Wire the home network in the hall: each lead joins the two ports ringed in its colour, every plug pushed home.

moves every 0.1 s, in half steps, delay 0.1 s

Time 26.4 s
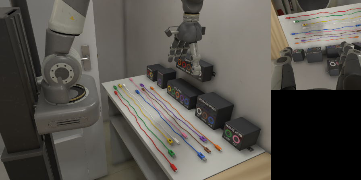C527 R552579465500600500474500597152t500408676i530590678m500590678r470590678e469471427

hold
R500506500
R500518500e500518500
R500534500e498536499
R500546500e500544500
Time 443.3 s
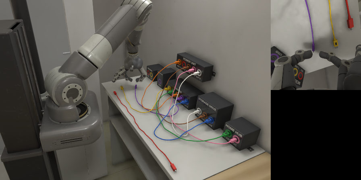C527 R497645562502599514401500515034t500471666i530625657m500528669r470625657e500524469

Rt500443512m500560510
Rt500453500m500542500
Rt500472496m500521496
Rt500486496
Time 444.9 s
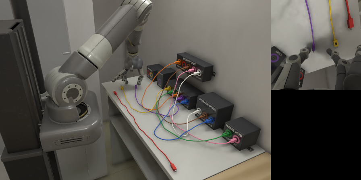C527 R497645562502599514401500515048t500475684i530626655m500547684r470571684e500524469

Rt500515493m500494498r500479502
Rt500514492m500494498r500479501
Rt500511492m500498498r500502498
Rt500509493m500494498r500491499
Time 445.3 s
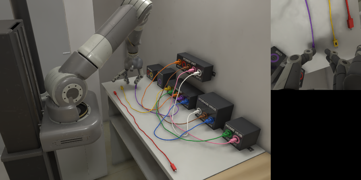C527 R497645562502599514401500515024t500492675i530626655m500540681r470549685e500524469

Rm500494497r500480498
Rm500494498r500480499
Rr500480497
Rm500498499r500480496
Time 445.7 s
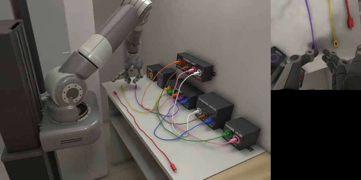C527 R497645562502599514401500515013t500497671i530626655m500534679r470531683e500524469

Rr500481495
Rr500482494
Rr500488495
Rr500491495
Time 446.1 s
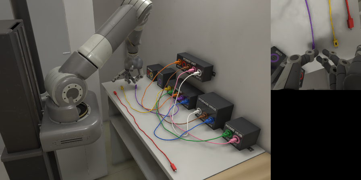C527 R497645562502599514401500515011t500497671i530626655m500532678r470508677e500524469

hold
hold
R503512499499500502500
R504524500
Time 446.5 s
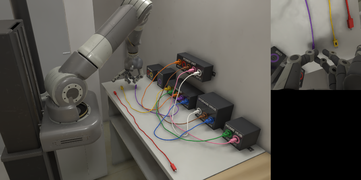C527 R497646562502599514401500515011t500497671i530626655m500532678r470504674e501525469

R504524502
R499516502
R498510499
R500508500
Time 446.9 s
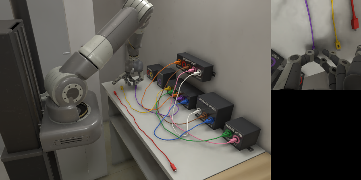C527 R497650562502599514401499515011t500498671i530626655m500532678r470504674e501527470

hold
R503502499t500499500
R505498498t500497501
R510496498t500494503
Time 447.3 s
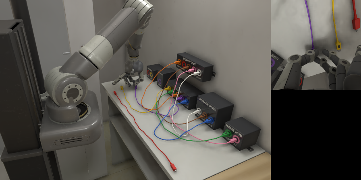C527 R498651562502599514401500515011t500498670i530626655m500532678r470504674e502528470

R512496499t500493504
R512498499t500493505
R512500499t500497502
R512502499t500503498
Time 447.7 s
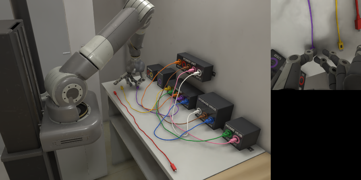C527 R501650562502599514401500515017t500492674i530626655m500532678r470504674e502528470

R512504499t500505496
R509504500t500505497
R509504500
R507506499
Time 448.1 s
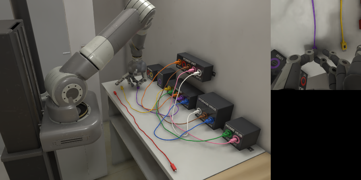C527 R503651562502599514401500515012t500496671i530626655m500532678r470504674e503529469

R507508499
R505506498
R504506500
R503506499t500498501
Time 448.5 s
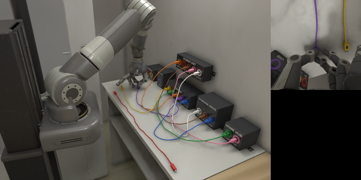C527 R504652562502599514401500515009t500499669i530626655m500532678r470504674e504529469

Rt500495503
Rt500492505
Rt500489507
Rt500488507
R503508499498500499500t500486507
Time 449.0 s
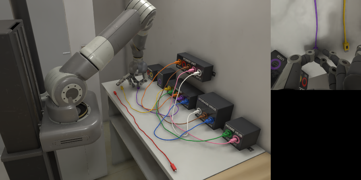C527 R504651562502599514401500515011t500497671i530626655m500532678r470504674e504529469

R502508501494500499500t500486506
R501508503490500502500
R503508503486500502500t500490504
R503510503483500503500t500496502
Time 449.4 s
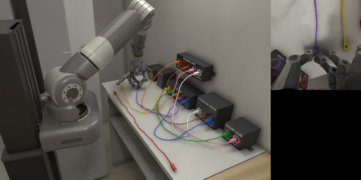C527 R504651562501600507401500515017t500492673i530626655m500532678r470504674e503531473

R501510503481500503500t500501500
R497508501483500503500t500508497
R497504501488500503500t500514494
R497502501490500502500t500516492
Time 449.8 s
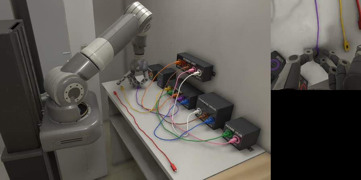C527 R504652562499600495401499515013t500495672i530626655m500532678r470503673e501536479

R501500503489498500500t500514492
R503498503487496501500t500502498
R502496505486494502500t500495502
R502496505484492502500t500490505
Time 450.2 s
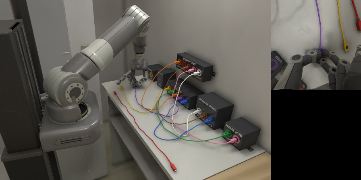C527 R505651563498599486401500512005t500504667i530626655m500532678r470503673e498540484

R503496503484492502500t500493503
R500496504487492501500
R499498502491494500500
R500500500
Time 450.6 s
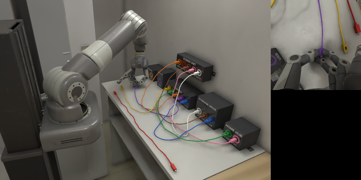C527 R505651564498597476400499507011t500497670i530626655m500532678r470503673e494545490

hold
hold
hold
R500498496510500498500
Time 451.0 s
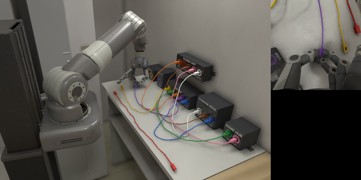C527 R505651564498597476400500507012t500497670i530626655m500532678r470503673e494546490

R497498492521502498500
R494496489529502500500
R494496489531500499500
R495498491532500497500
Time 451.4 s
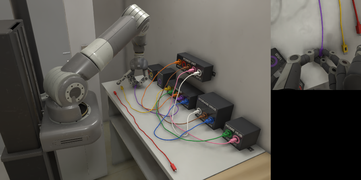C527 R504651562500600495400500507012t500497670i530626655m500532678r470503673e500535479

R497498492531502499500e527464440
R499498493527502499500
R500500496522500499500
R499500497
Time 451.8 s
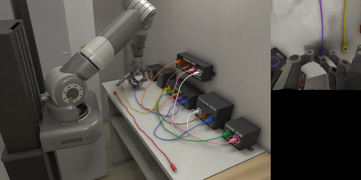C527 R503650561502599515400500508012t500497670i530626655m500532678r470503673e504528468

R501500498504500502500
R500500500502500501500
R500500500
hold
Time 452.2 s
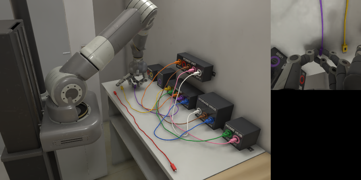C527 R503650561501599517400500508012t500497670i530626655m500532678r470503673e505528467

R500500500t500486505m500489500r500507505
Rt500482506m500491502
Rm500491502
Rt500491502m500490501r500502501
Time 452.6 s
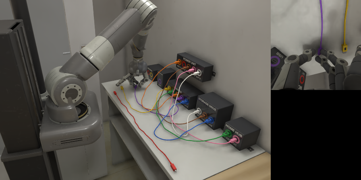C527 R503650561501599517400500508018t500483675i530626655m500524680r470510678e505528467

Rm500489500
Rm500488499
Rm500486497r500501500
Rm500484494r500502500
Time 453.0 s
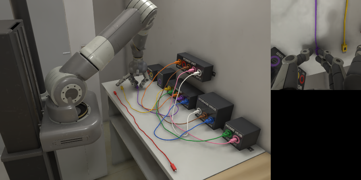C527 R503650561501599517400500508008t500479676i530626655m500511679r470510678e505528467

Rm500497498r500501500
Rm500505500
Rm500508502
Rm500506501
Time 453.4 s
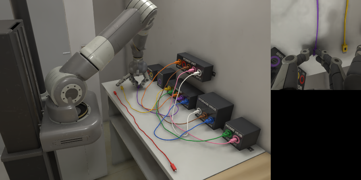C527 R504650561501599517400500508007t500479676i530626655m500510677r470511678e505528467

Rm500503501
hold
hold
hold
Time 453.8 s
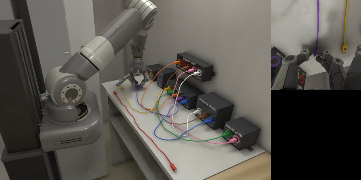C527 R503650561501599517400500508010t500479676i530626655m500512678r470511678e505528467

R498494499
R494490499
R496486500
R497486501
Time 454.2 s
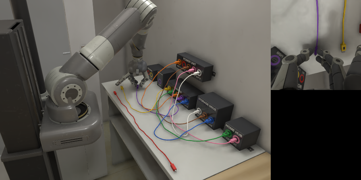C527 R503649561501599517400500508010t500479676i530626655m500512678r470511678e504527466

R500492500
hold
hold
R504502502504506500500
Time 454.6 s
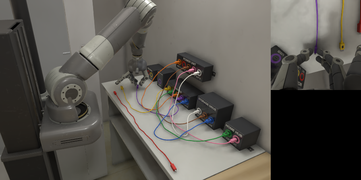C527 R503648561501599517400500508010t500479676i530626655m500512678r470511678e504526466

R506504505507510499500
R505506504504508500500
R501508503
R500506500
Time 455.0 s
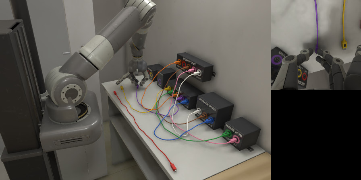C527 R504649562502598520401500514010t500479676i530626655m500512678r470511678e504526466

R500504500
hold
hold
R505498498
R510498498
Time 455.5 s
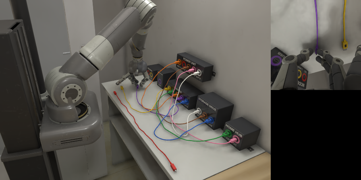C527 R504649562502598520401500513010t500479676i530626655m500512678r470511678e504526466

R512498499m500501500
R512498499
R512498499
R512500497
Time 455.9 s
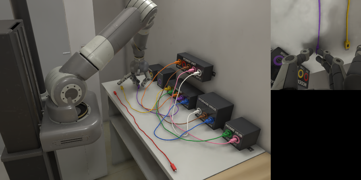C527 R506649562502598520401499514011t500479676i530626655m500513678r470511678e505527465

R511502496m500499500
R510506498m500498500
R509506500
R509504500m500499500
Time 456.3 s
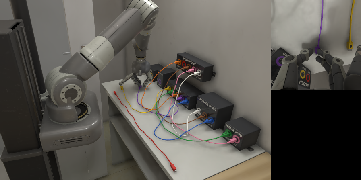C527 R509650562502598520401499513009t500479676i530626655m500512678r470511678e506528465

R507504499
R505504498m500501500
R505504498
Rm500502501
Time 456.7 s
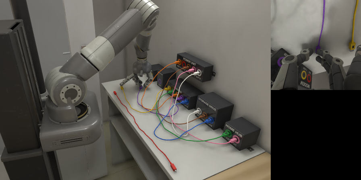C527 R510650561502598520401499513009t500479676i530626655m500512678r470511678e506528465

hold
Rm500503502
hold
Rm500504502
R500504500498500499500
R501504503491500500500m500505502
R502504505481500503500
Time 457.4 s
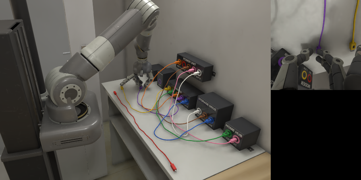C527 R510650561502598519401500513010t500479676i530626655m500513678r470511678e506529466

R501506507472500503500
R500506509470500504500m500503502
R499504508470500504500m500502501
R499504508472500503500m500501501
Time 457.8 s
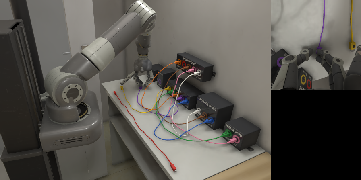C527 R511650562499600499401499513011t500479676i530626655m500513678r470511678e503537477

R499504506479500502500
R500504504484500502500m500501501
R500502504482500501500m500501500
R501502507478500501500
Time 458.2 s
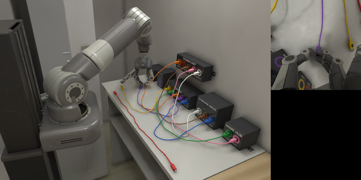C527 R511650563497599484401499513010t500479676i530626655m500513679r470511678e498544486

R500502509475500502500r500499500
R500502509475500502500
R501502507479500502500
R500500504482500501500m500499500r500500501
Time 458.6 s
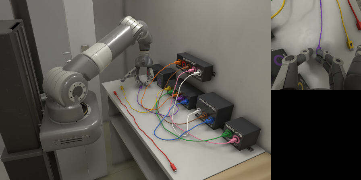C527 R511650565495595468401499514010t500479676i530626655m500513678r470510678e490556497

R501500503484500502500r500501501
R498500504484500502500r500502501
R497500503r500503501
Rr500504501
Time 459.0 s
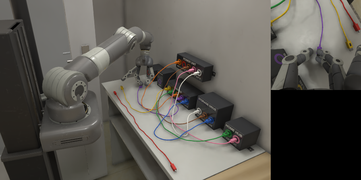C527 R511650566494590458401500514010t500479676i530626655m500512678r470510678e484568503

Rr500504500
R500500500
Rr500500499
Rr500498499
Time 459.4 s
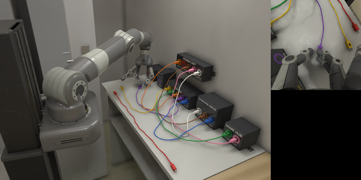C527 R511649566494590457401500514010t500479676i530626655m500512678r470513678e483568504

R501498498r500497500
R502500496507500499500
R502500495516502498500r500499500
R501498492523504497500
